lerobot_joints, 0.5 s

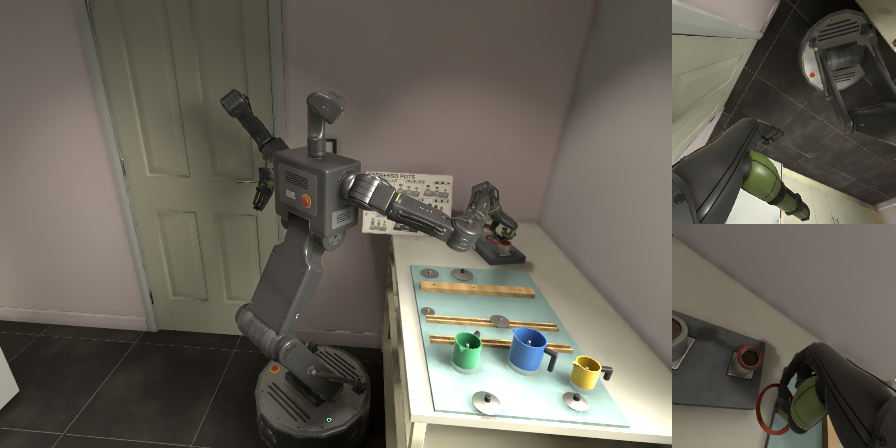R joints 52 60 -44 89 36 -89 72, 535 -481 110, 0 1 -100, 57 -82 -1, 0, tips 18 38 107, 19 52 108, 6 45 65, -10 41 58, -21 42 52. L joints 16 133 -61 138 116 -70 31, 26 379 162, -88 -37 -30, -21 -25 94, 96, tips 15 12 123, 21 -106 124, 4 -106 125, -13 -107 122, -28 -104 102. Torso joints 456. Base. Camera -851 -983 785, 64 64 -42, 72 -70 2
{"right_j1.pos": 51.6, "right_j2.pos": 60.0, "right_j3.pos": -44.2, "right_j4.pos": 89.2, "right_j5.pos": 36.3, "right_j6.pos": -89.2, "right_j7.pos": 72.2, "right_grip.pos": 0, "right_thumb_x.pos": 17.6, "right_thumb_y.pos": 37.7, "right_thumb_z.pos": 106.6, "right_index_x.pos": 19.3, "right_index_y.pos": 51.9, "right_index_z.pos": 108.3, "right_middle_x.pos": 6.2, "right_middle_y.pos": 44.9, "right_middle_z.pos": 64.7, "right_ring_x.pos": -9.8, "right_ring_y.pos": 41.5, "right_ring_z.pos": 58.0, "right_little_x.pos": -21.4, "right_little_y.pos": 41.5, "right_little_z.pos": 52.4, "left_j1.pos": 16.3, "left_j2.pos": 133.4, "left_j3.pos": -60.5, "left_j4.pos": 138.2, "left_j5.pos": 115.7, "left_j6.pos": -70.4, "left_j7.pos": 31.2, "left_grip.pos": 100, "left_thumb_x.pos": 15.0, "left_thumb_y.pos": 12.0, "left_thumb_z.pos": 123.1, "left_index_x.pos": 21.1, "left_index_y.pos": -105.7, "left_index_z.pos": 124.2, "left_middle_x.pos": 4.0, "left_middle_y.pos": -106.2, "left_middle_z.pos": 125.3, "left_ring_x.pos": -12.5, "left_ring_y.pos": -106.9, "left_ring_z.pos": 121.5, "left_little_x.pos": -28.1, "left_little_y.pos": -104.4, "left_little_z.pos": 102.2, "t1.pos": 456.3, "forward.pos": 0.0, "left.pos": 0.0, "turn_left.pos": 0.0}

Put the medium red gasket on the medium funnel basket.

{"right_j1.pos": 62.2, "right_j2.pos": 42.5, "right_j3.pos": -47.7, "right_j4.pos": 67.4, "right_j5.pos": 33.4, "right_j6.pos": -78.6, "right_j7.pos": 53.3, "right_grip.pos": 0, "right_thumb_x.pos": 18.3, "right_thumb_y.pos": 41.4, "right_thumb_z.pos": 104.0, "right_index_x.pos": 19.9, "right_index_y.pos": 47.8, "right_index_z.pos": 106.0, "right_middle_x.pos": 6.2, "right_middle_y.pos": 45.0, "right_middle_z.pos": 64.7, "right_ring_x.pos": -10.0, "right_ring_y.pos": 41.0, "right_ring_z.pos": 58.7, "right_little_x.pos": -20.4, "right_little_y.pos": 40.7, "right_little_z.pos": 52.9, "left_j1.pos": 16.3, "left_j2.pos": 133.4, "left_j3.pos": -60.5, "left_j4.pos": 138.2, "left_j5.pos": 115.7, "left_j6.pos": -70.4, "left_j7.pos": 31.2, "left_grip.pos": 100, "left_thumb_x.pos": 15.0, "left_thumb_y.pos": 12.0, "left_thumb_z.pos": 123.1, "left_index_x.pos": 21.1, "left_index_y.pos": -105.7, "left_index_z.pos": 124.2, "left_middle_x.pos": 4.0, "left_middle_y.pos": -106.2, "left_middle_z.pos": 125.3, "left_ring_x.pos": -12.5, "left_ring_y.pos": -106.9, "left_ring_z.pos": 121.5, "left_little_x.pos": -28.1, "left_little_y.pos": -104.4, "left_little_z.pos": 102.2, "t1.pos": 456.3, "forward.pos": 0.1, "left.pos": 0.0, "turn_left.pos": 0.0}
